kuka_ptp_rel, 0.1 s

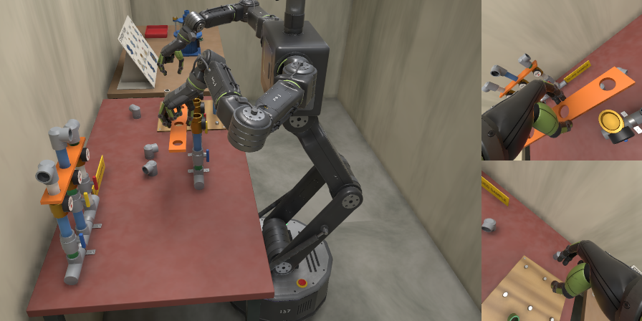R joints 96 82 -94 123 67 -61 44, 443 -329 1016, 0 1 -100, 100 7 0, 43, tips 15 18 124, 24 76 126, 6 75 125, -10 40 66, -22 39 59. L joints 89 60 -76 137 64 -90 75, 399 186 1062, 0 -1 -100, -100 1 0, 42, tips 15 -19 124, 24 -76 126, 7 -76 125, -10 -43 56, -22 -42 51. Torso joints 445. Base. Camera 331 1327 1702, -9 -82 -57, -100 10 2

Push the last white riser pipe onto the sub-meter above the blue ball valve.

R: PTP_REL {A1 -0.98, A2 0.80, A3 -0.77, A4 -3.57, A5 1.38, A6 2.95, A7 -4.25}
R: GRIP(42.3)
L: PTP_REL {A1 1.79, A2 -4.81, A3 0.11, A4 -0.03, A5 1.46, A6 -2.91, A7 4.12}
L: GRIP(27.3)
L: SET_thumb({thumb_x -0.7, thumb_y 1.7, thumb_z 0.6})
L: SET_middle({middle_x 0.0, middle_y -1.3, middle_z 0.8})
